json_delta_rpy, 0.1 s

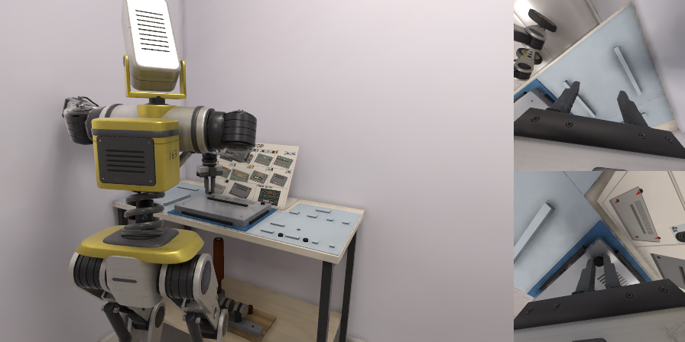R 555 11 47, 0 0 -100, 65 -76 0, 16. L 509 271 132, -1 -1 -100, 91 40 -1, 70. Base. Camera -740 -379 427, 97 13 -20, 14 -99 3

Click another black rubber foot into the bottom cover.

{"right": {"position": {"x": 0.0, "y": 0.0, "z": -3.3}, "grip": 0.08}}
